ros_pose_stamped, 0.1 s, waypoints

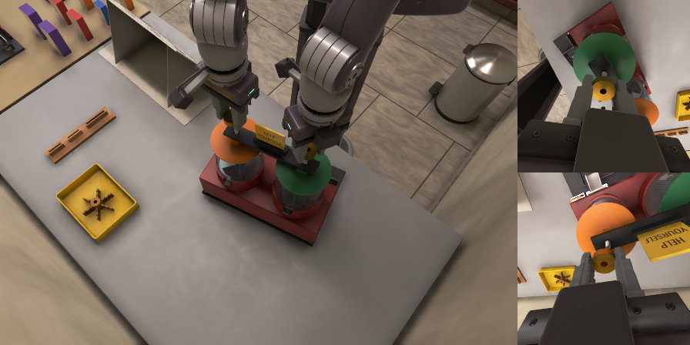R 402 -159 1117, -1 0 -100, 36 93 -1, 30. L 431 -4 1112, 0 0 -100, 63 -78 0, 30. Base. Camera 756 -5 1667, -42 -12 -90, -27 96 0
right_pose: {position: {x: 0.4023, y: -0.1591, z: 1.1170}, orientation: {x: -0.181, y: -0.983, z: 0.003, w: 0.003}}
right_gripper: {position: 0.0302}
left_pose: {position: {x: 0.4307, y: -0.0041, z: 1.1121}, orientation: {x: 0.943, y: 0.332, z: 0.001, w: 0.001}}
left_gripper: {position: 0.0302}
base: {forward: 0.0000, left: 0.0000, turn_left: 0.000}

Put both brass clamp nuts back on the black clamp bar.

right_pose: {position: {x: 0.4030, y: -0.1521, z: 1.1111}, orientation: {x: -0.156, y: -0.988, z: 0.000, w: 0.007}}
right_gripper: {position: 0.0216}
left_pose: {position: {x: 0.4312, y: -0.0044, z: 1.1121}, orientation: {x: 0.943, y: 0.332, z: 0.001, w: 0.001}}
left_gripper: {position: 0.0209}
base: {forward: -0.0001, left: 0.0000, turn_left: 0.000}
